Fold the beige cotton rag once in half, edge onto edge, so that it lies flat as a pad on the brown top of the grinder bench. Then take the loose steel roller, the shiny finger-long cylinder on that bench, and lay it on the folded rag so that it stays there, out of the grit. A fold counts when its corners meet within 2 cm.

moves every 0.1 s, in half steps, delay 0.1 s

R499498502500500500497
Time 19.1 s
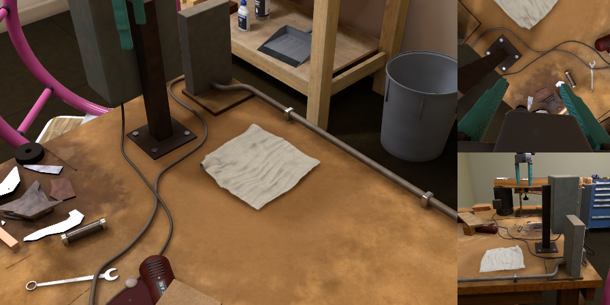C540 R456608461500600500487500401080e448492543

R506506499
R515518494500498500491
R528534486
R540550480500498500492
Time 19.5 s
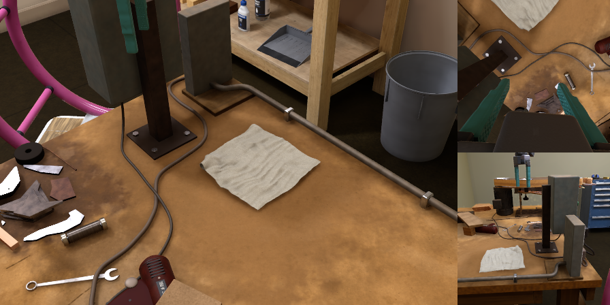C540 R458611460500600500488500401071e449493541

R553562475500496500500
R559570471498496499492
R560574470498496499500
R560574470498496499493
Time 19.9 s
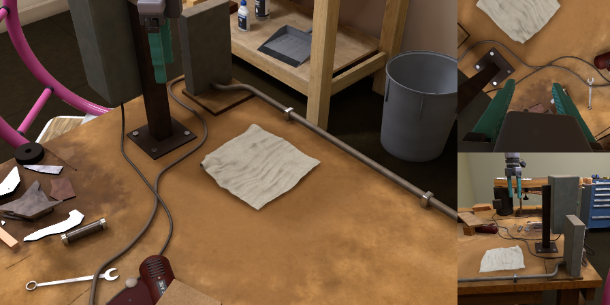C540 R469625454500600500490500400055e455502532

R563574469500496500500
R561574468500496500492
R563576469498496499500
R560574470498496499492
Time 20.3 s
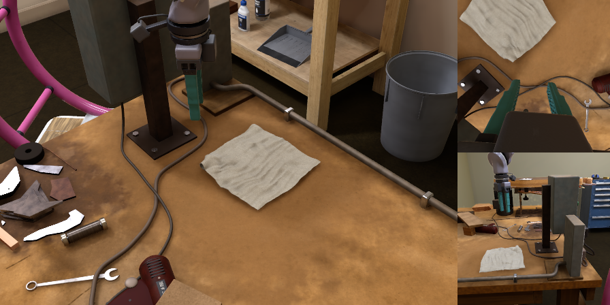C540 R482642446500600501493501400040e463516521

R561574471498496499500
R561574468497496500493
R561574468497496500500
R557576470498496499496
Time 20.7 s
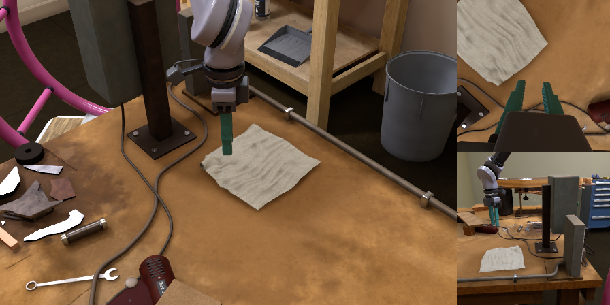C540 R496658440500600500496500400025e471532513

R548574476
R537570480498498499500
R524558488
R511542496500498500500
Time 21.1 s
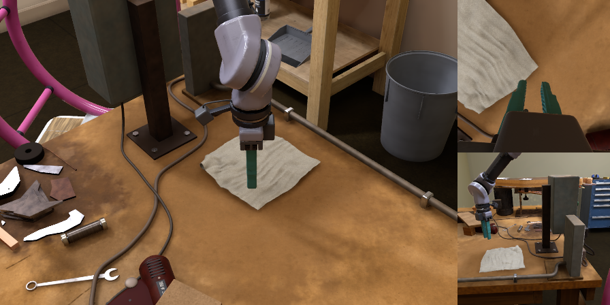C540 R505675434500600500498500400021e477551508

R500522500
R499506502
hold
hold
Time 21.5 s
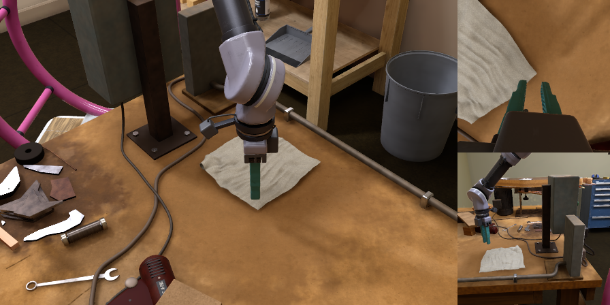C540 R506679434500600500499500400021e479558507

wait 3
R498494503
R496492505
hold
hold
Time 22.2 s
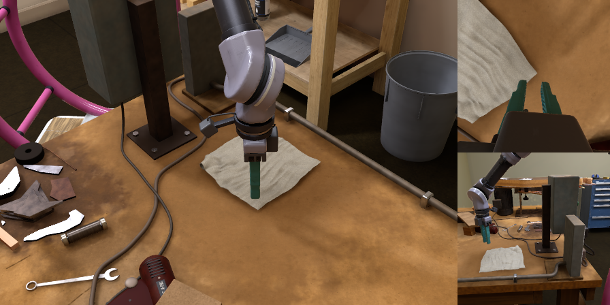C540 R506679434500600500499500400021e478557507

hold
R502512501
R504530498
R506544499
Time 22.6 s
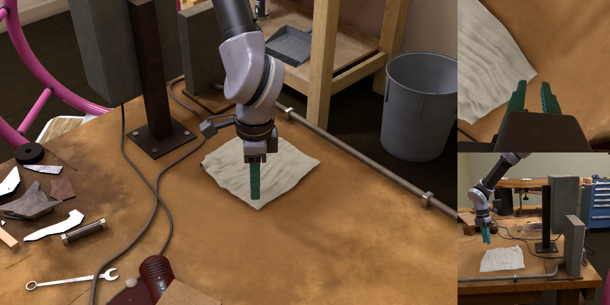C540 R506681434500600500499500400021e479557507

R506544499498500499500
R503536502
R500522500
R500514500
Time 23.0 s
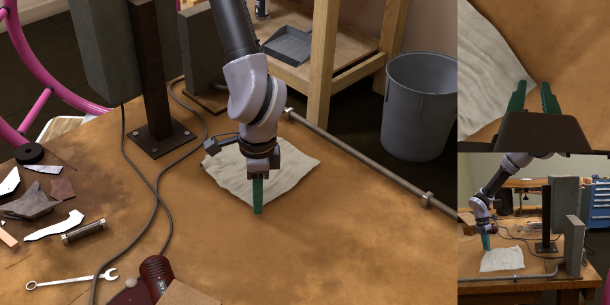C540 R507690434500600500499500400021e479566506

R499510502
R499504502
R498504503500500500496
hold
hold
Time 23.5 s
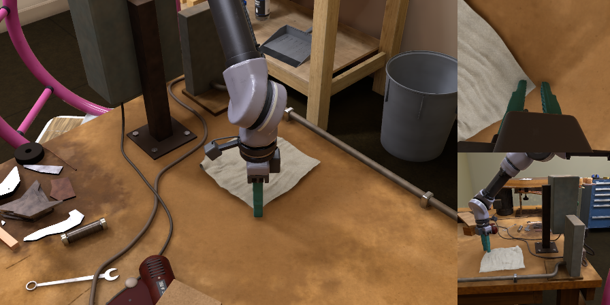C540 R508691433500600500499500400021e480568506

hold
hold
R499504502
R499504502497500500495
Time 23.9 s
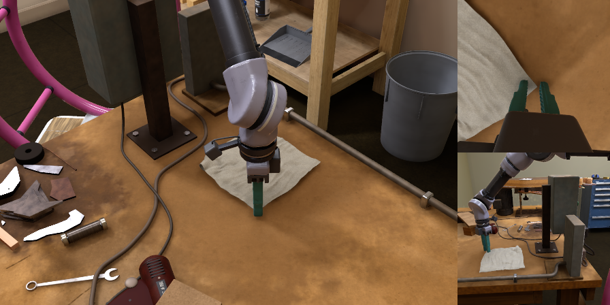C540 R508691434500600500499500400017e480568506

hold
R499504502500500500496
R499504502500500500500
R498504503500500500497
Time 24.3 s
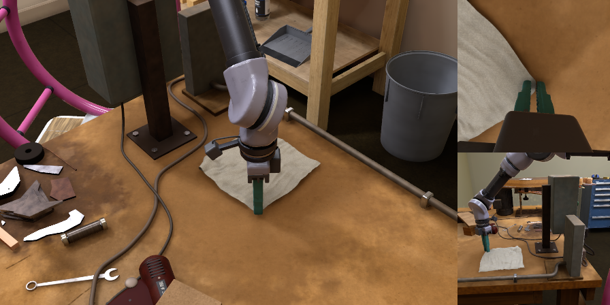C540 R508691433500600500499500400008e480568506

hold
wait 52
R498492513500502500500
R500476527500506500500
R502456541498510499500
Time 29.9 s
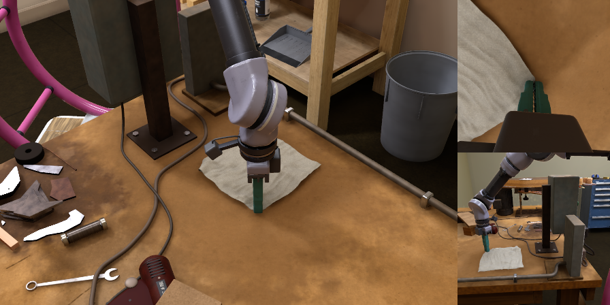C540 R508691434500600500498500400002e480567506

R503444550498512499500
R505444554500514500500
R508446556502516501500
R510450560502518501500
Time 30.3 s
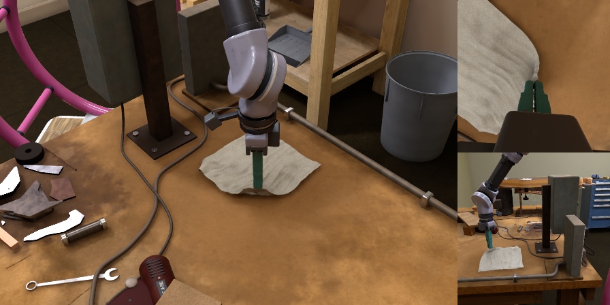C540 R508682444501600499490499401002e481551510

R513454560500520500500
R518464560500522500500
R523474559500524500500
R528488553502528501500
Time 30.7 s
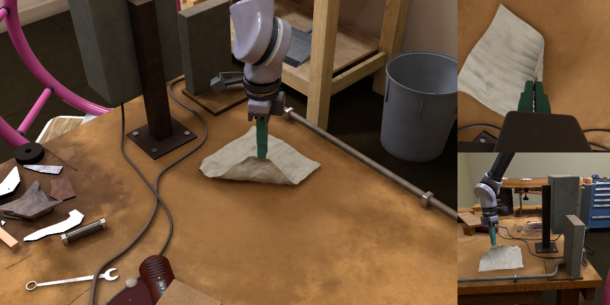C540 R511673456500600499475499403002e485537517

R529500544502532501500
R535512541500534500500
R537516537500536500500
R536516529500536500500
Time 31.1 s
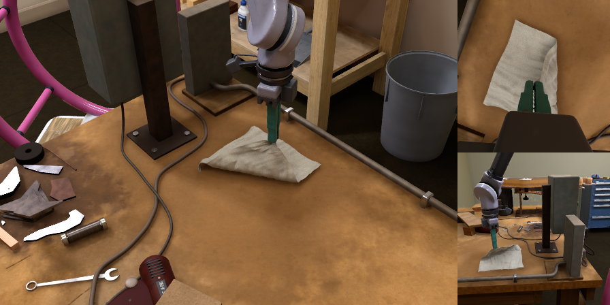C540 R518673466500600499454500411002e493534523

R533514517500536500500
R530510510500536500500
R525508503500536500500
R523506499498536499500
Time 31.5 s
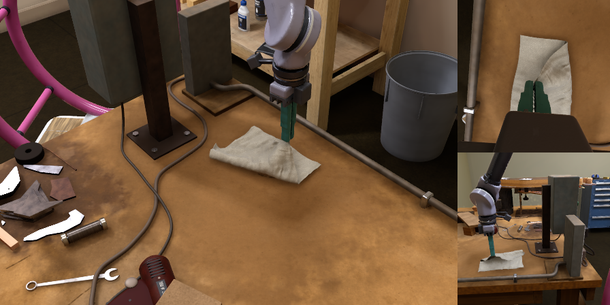C540 R526676470500600500432500427002e501537526

R522506497498536499500
R525506496500536500500
R526508492500536500500
R526510492501536498500
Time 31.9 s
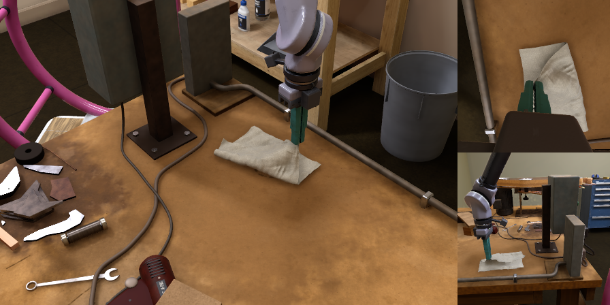C540 R531678469500600500415499448002e507541529

R524510491498536499500
R523512492498532499500
R523512492498528499500
R513510492500522500500
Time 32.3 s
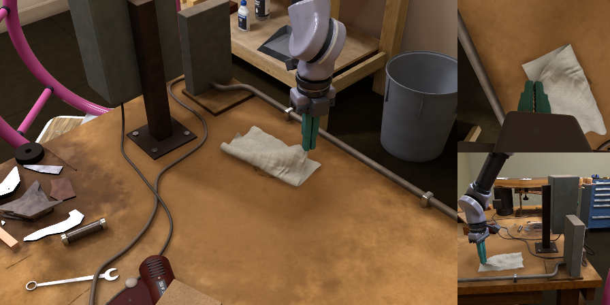C540 R537681467500600499404500471002e512547530

R510506497500514500500
hold
hold
hold
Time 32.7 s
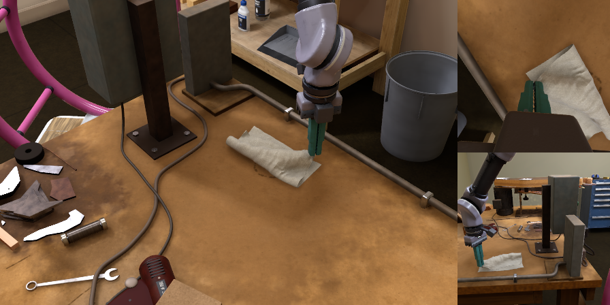C540 R539684466500600500402500482002e514551531

hold
R504502498500506500500
R508508496500510500500
R510514497500510500500
R506516495500508500500
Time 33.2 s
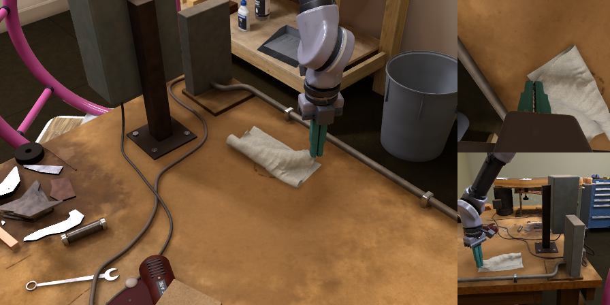C540 R540685465500600500401500486002e515553531

R505516496
R502514497
R500508500
hold
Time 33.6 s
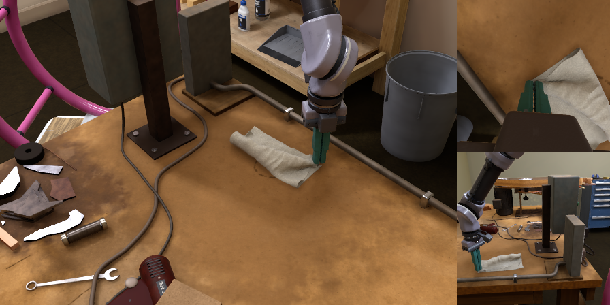C540 R542689464500600500401500489002e516558530

hold
hold
R499496502500500500513
hold
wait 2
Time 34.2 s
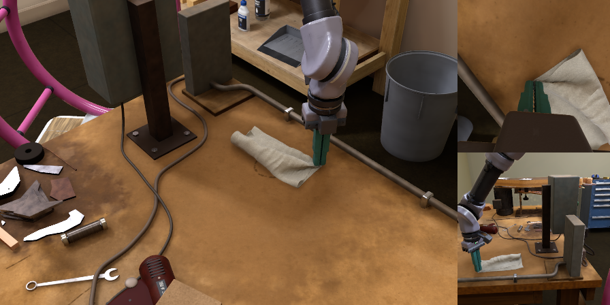C540 R542689464500600500401500489002e516558530

hold
hold
R498498503501500498504
hold
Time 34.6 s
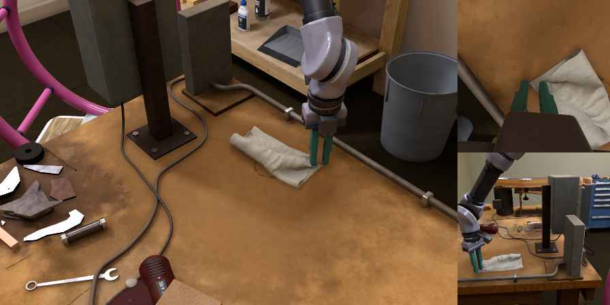C540 R542689464500600500401500489015e516558530

R499486502
R503468502
R499456504497494500503
R492456511497482500500
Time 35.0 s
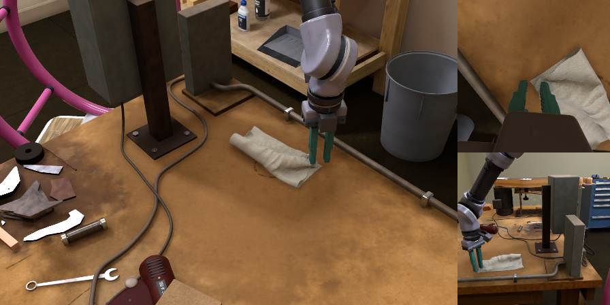C540 R542687464500600501401500489019e515556530

R486460515500472500500
R481464516500466500500
R479470519500462500500
R480474520500462500500
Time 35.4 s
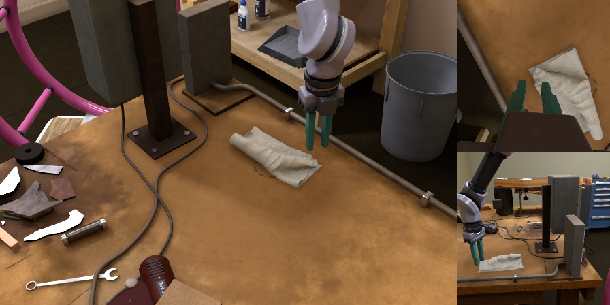C540 R539679466500600500404500471022e513547531

R477480521500462500503
R473484523500462500500
R470486527500462500504
R466490529500462500500
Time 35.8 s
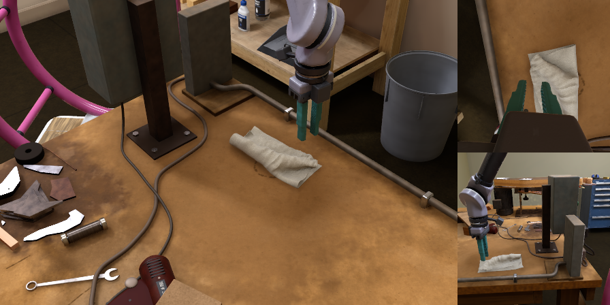C540 R535675470501600500416500446022e508539531

R466492529500462500505
R467496531500462500500
R465498531502464501500
R466496529500464500500
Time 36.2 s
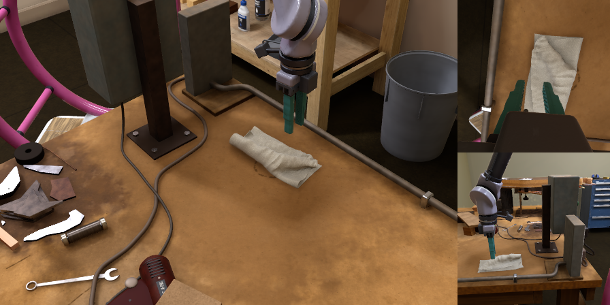C540 R528674476501600499435500424027e502532530

R467496528500462500500
R469498529500462500500
R469498529500462500503
R466498529500462500500
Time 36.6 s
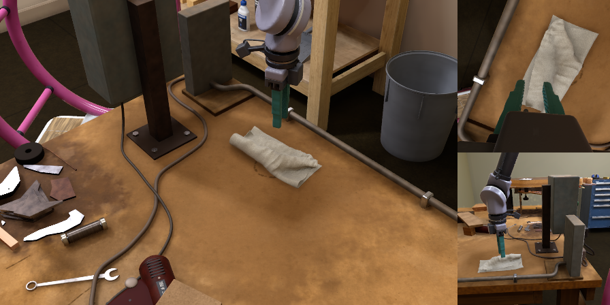C540 R521674482501600500458500409027e496528528

R466498529500462500500
R467500528500464500500
R469504529500466500500
R467508531500472500500
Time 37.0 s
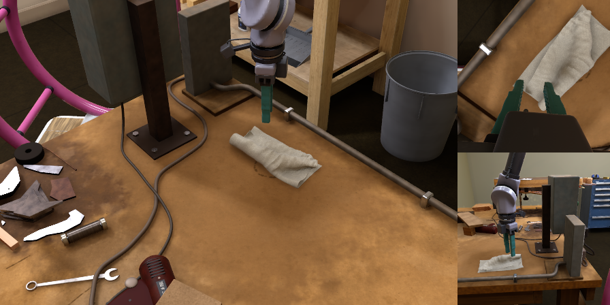C540 R514674488501600500484500401030e491524527

R470514530500480500500
R474518525
R481514519
hold
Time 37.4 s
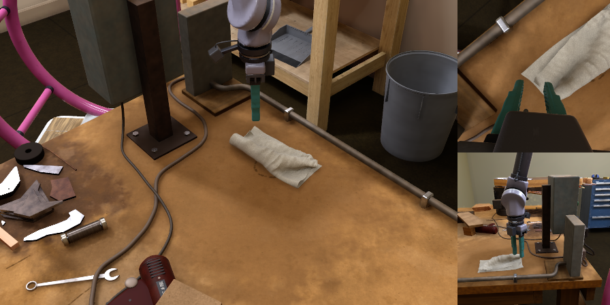C540 R508678494500600500500500400030e488524525

hold
hold
R496504499500506500500
R495512496500514500495
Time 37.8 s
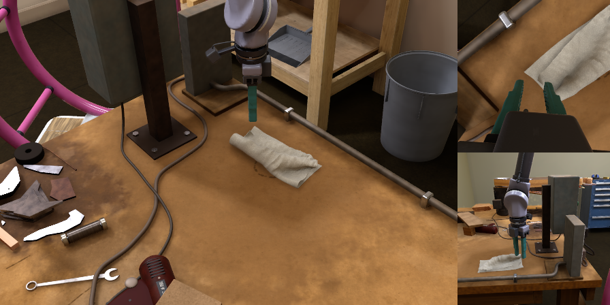C540 R507679495500600500499500400030e488524525

R492522494500524500500
R492526494500530500492
R492528491500530500500
R493530492500528500500
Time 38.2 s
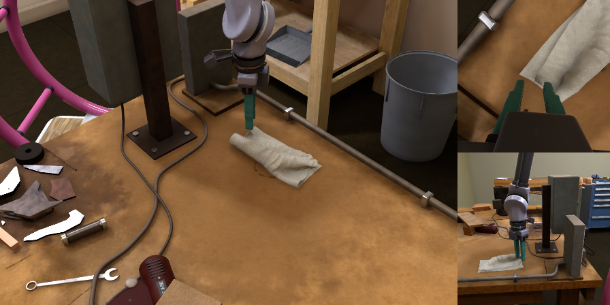C540 R506684493500600500481500402022e489528523

R495528496500518500500
R497524500499508502500
R497518500
R499514502
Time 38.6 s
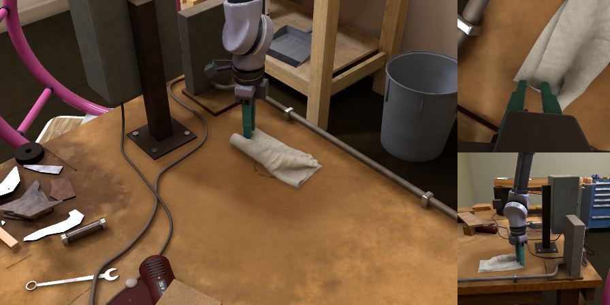C540 R505690492500600500470500405022e491534521

R499508502
hold
R499502502501500498494
hold
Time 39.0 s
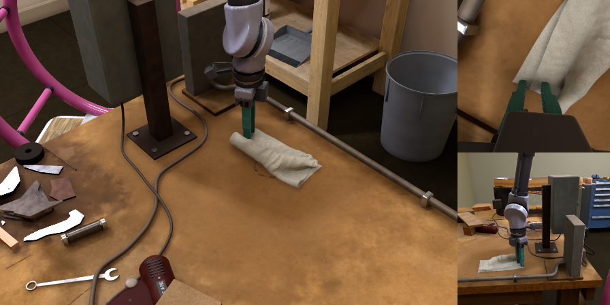C540 R505691492499600500470500405022e491536521

R499504502500500500494
hold
hold
R499504504501498498500
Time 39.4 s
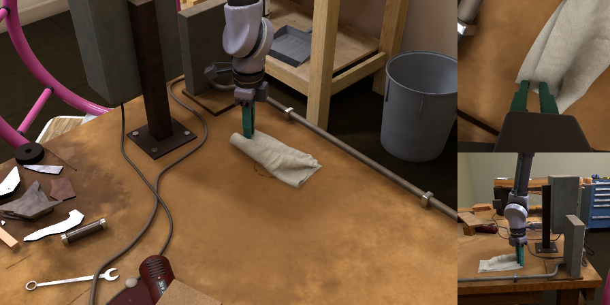C540 R505691492499600500470500405016e491536521

R499504504501498498496
hold
hold
hold
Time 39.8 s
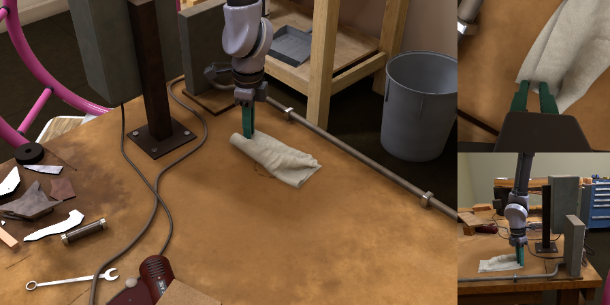C540 R505691492500600500470500405016e491536520

hold
hold
R501504506500500500497
R501504506500500500497
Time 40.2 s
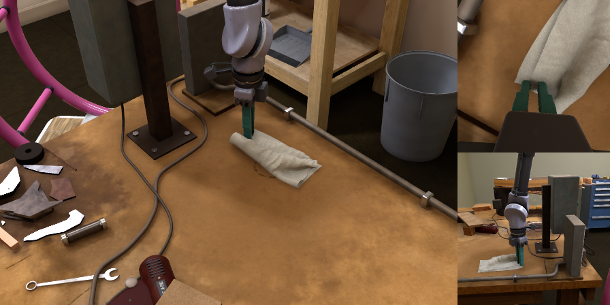C540 R505691491500600500470500405009e491536520

R501504506501500498497
hold
hold
hold
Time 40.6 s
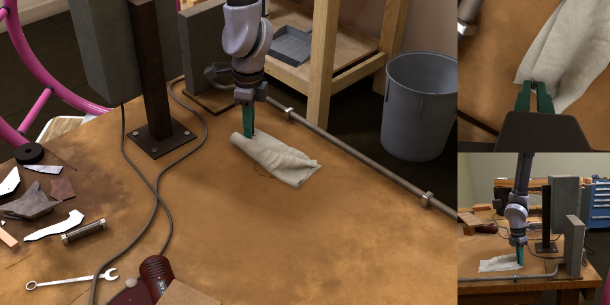C540 R505691491500600500470500405003e491536520

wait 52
R501490508
R506478512503498500500
R513472517500492500495
R517476525500488500500
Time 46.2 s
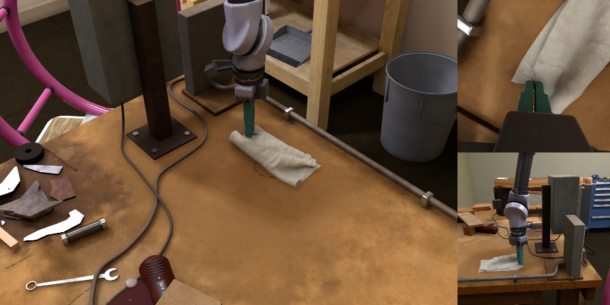C540 R506689493500600500470500405002e491534521

R518482526500488500500
R513488520500490500500
R506494512
R502496504
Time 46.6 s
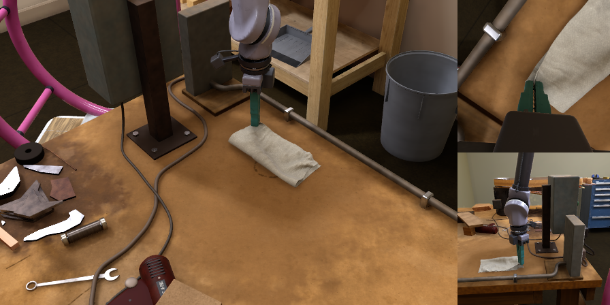C540 R509686497500600500478500402002e493530524

hold
hold
hold
hold
R499504504500498500500
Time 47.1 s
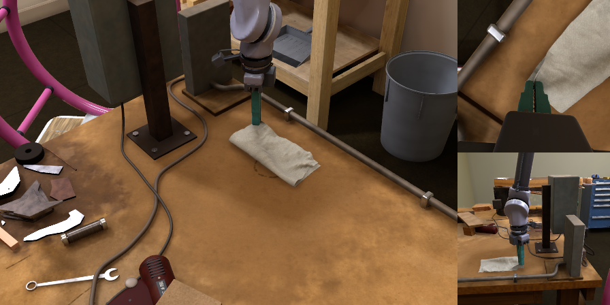C540 R510686497500600500479500402002e493530525

R498512506500496500500
R500514507500494500500
R500512507500494500518
hold
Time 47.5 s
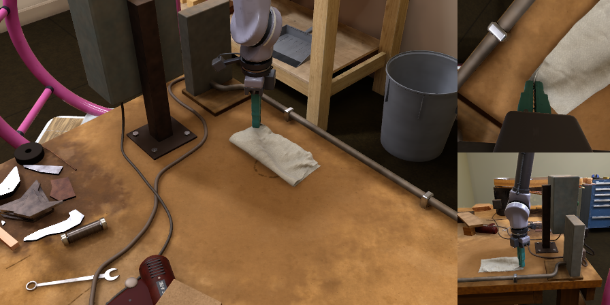C540 R510689498500600500482500402002e494532524

R498500503
hold
hold
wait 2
R499480504
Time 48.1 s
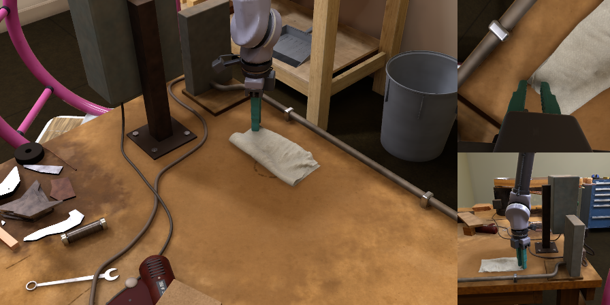C540 R510689498500600501483500402020e494533524

R498458506
R494434501
R483426493500496500503
R459442467500490500500
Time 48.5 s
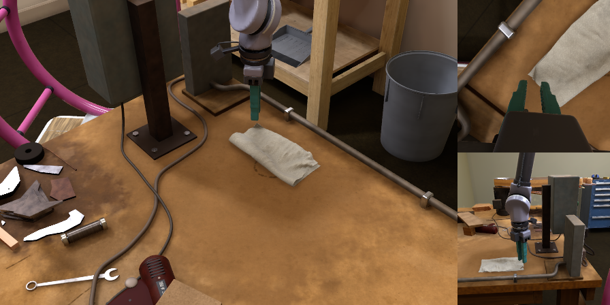C540 R509680498500600500483500401020e492526526

R434470444500486500500e436484475
R421488429500484500500e429502462
R419490428500482500500e426508462
R418492427500480500500e423510463
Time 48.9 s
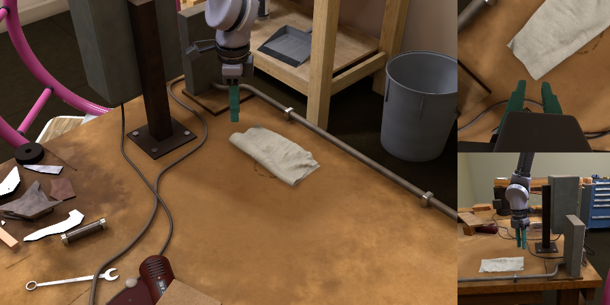C540 R496674486500600500494500400023e480521523

R419492428498482499504e423514466
R421492429498482499500e425516470
R419492428500482500500e427518471
R420492426500482500500e427522474
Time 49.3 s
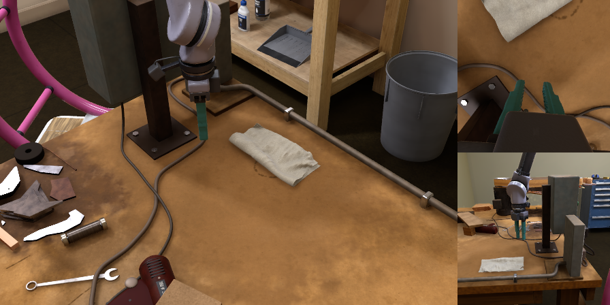C540 R479673471500600500507500400027e464524516

R420492426498482499503e431524476
R419492428498482499500
R419492428500482500500
R419492428500482500500
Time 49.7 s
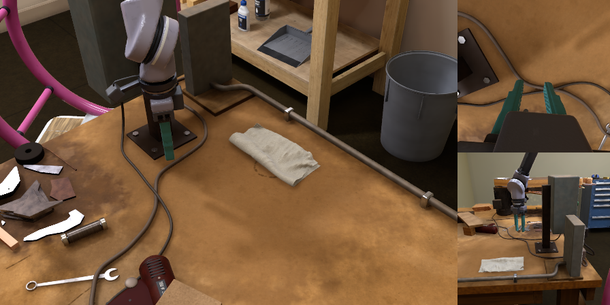C540 R462672455500600500521500402030e449529511

R419492428498482499503
R421492429498482499500
R421492429499482502500
R421492429499482502500
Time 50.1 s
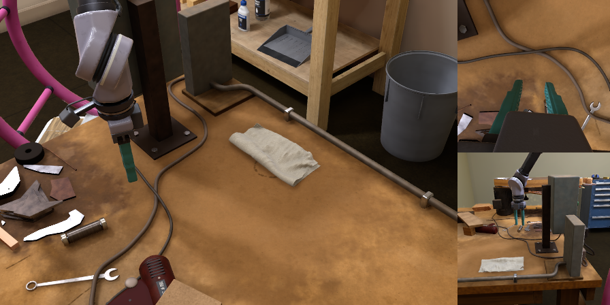C540 R445670439501600500534500406033e435537507

R421496429498482499503
R428504436498484499500
R442514447498486499500
R464522468499490502500
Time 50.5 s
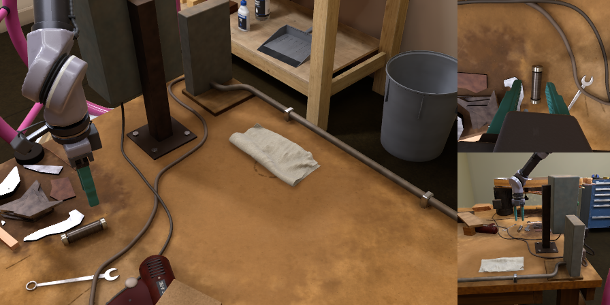C540 R429671424501600500545500411036e426549504

R481526486499496502500
R495516496
R497504500
hold
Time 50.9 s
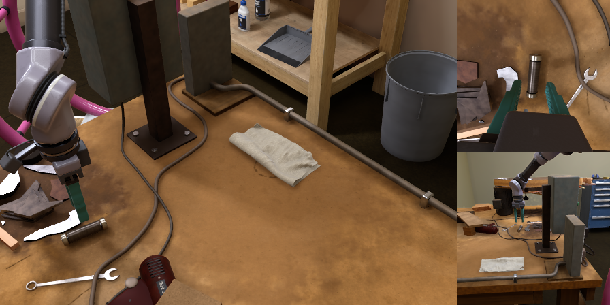C540 R425676421500600500548500412036e424558502

hold
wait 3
R503498502
hold
R500498503
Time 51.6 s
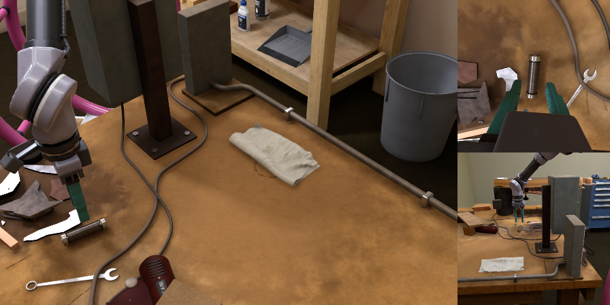C540 R426676421500600500548500412036e424557502

hold
hold
R499512502500500500497
R496530502500500500495
R494540501
